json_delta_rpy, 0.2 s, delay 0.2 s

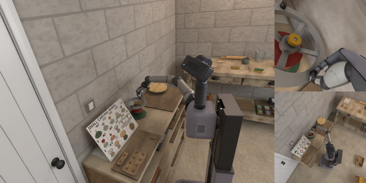R 546 -505 152, 1 0 -100, 99 13 1, 3, tips 13 27 104, 13 48 106, 5 37 57, -8 35 50. Base. Camera 179 890 976, 24 -85 -47, -97 -21 -11

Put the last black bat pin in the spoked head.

{"arm": {"position": {"x": 0.0, "y": -0.1, "z": 0.8}, "grip": 0.05, "thumb": {"thumb_x": 0.0, "thumb_y": -5.0, "thumb_z": 1.0}, "index": {"index_x": -0.9, "index_y": 5.1, "index_z": 1.0}}}
